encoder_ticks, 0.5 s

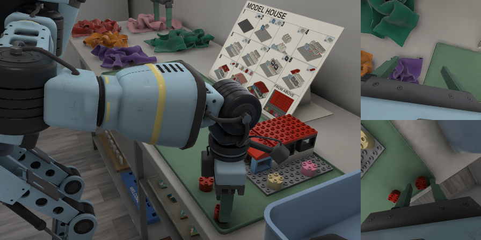R joints 104 105 -89 99 92 -79 20, 301 -644 37, 0 0 -100, -45 -89 0, 46. L joints 135 40 -103 87 104 -89 46, 564 241 162, 0 0 -100, 0 -100 0, 110. Torso joints 401. Base. Camera 21 -1035 490, 38 78 -50, 90 -44 0
3233,3248,1038,3175,3092,1155,2278,46,3581,2498,874,3040,3226,1037,2572,110,401,0,0,2048

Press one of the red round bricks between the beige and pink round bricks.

3223,3243,1023,3170,3091,1179,2278,46,3581,2498,874,3040,3226,1037,2572,110,401,0,0,2048
